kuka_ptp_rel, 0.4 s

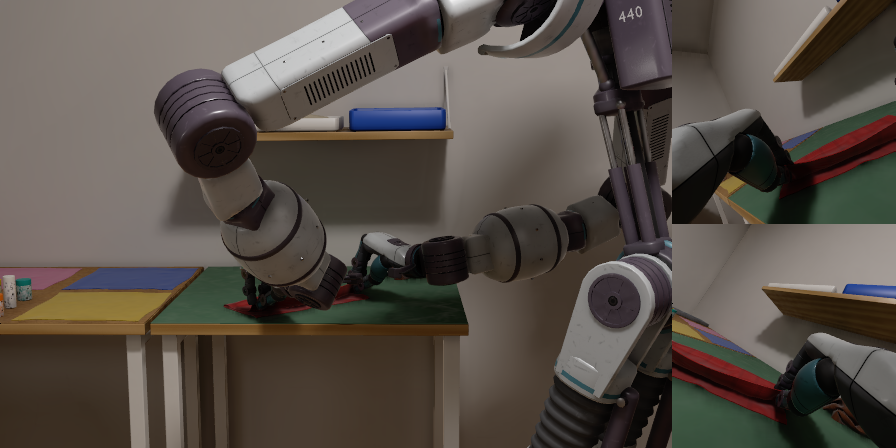R joints 31 33 -71 108 -57 -76 101, 582 -56 798, 71 -5 -70, 68 -19 71, 0, tips 20 47 154, 31 62 155, 6 59 154. L joints 66 53 -111 107 -54 -64 133, 617 180 798, 68 -20 -71, -71 4 -70, 0, tips 20 -47 154, 31 -61 154, 6 -61 155. Torso joints 541. Base. Camera -784 1398 1202, 69 -71 -14, -72 -70 -1

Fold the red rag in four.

R: PTP_REL {A1 -0.24, A2 -0.04, A3 -0.12, A4 -0.23, A5 -0.60, A6 0.02, A7 0.40}
L: PTP_REL {A1 -0.33, A2 -0.07, A3 0.00, A4 -0.29, A5 -0.62, A6 -0.19, A7 0.46}
